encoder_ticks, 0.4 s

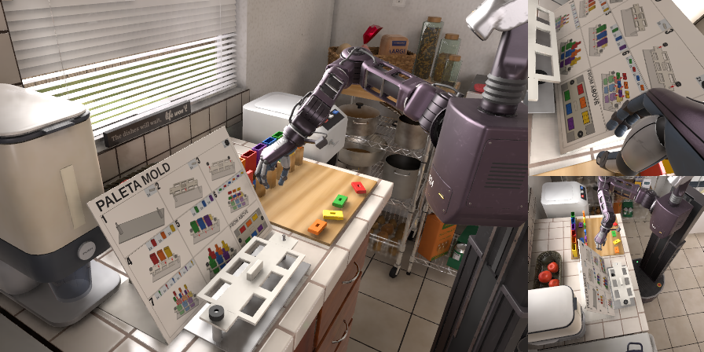R joints 111 58 -118 128 58 -54 63, 463 -150 138, 0 0 -100, 95 32 0, 26, tips 13 20 105, 20 58 106, 5 59 105, -8 34 56, -18 33 50. Torso joints 729. Base. Camera 473 739 643, 2 -88 -48, -100 -4 3
3307,2710,701,3500,2710,1439,2768,26,13,20,105,20,58,106,5,59,105,-8,34,56,-18,33,50,729,0,0,2048

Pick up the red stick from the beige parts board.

3312,2695,709,3502,2681,1315,2961,26,13,20,105,20,58,106,5,59,105,-8,34,56,-18,33,49,730,0,0,2048
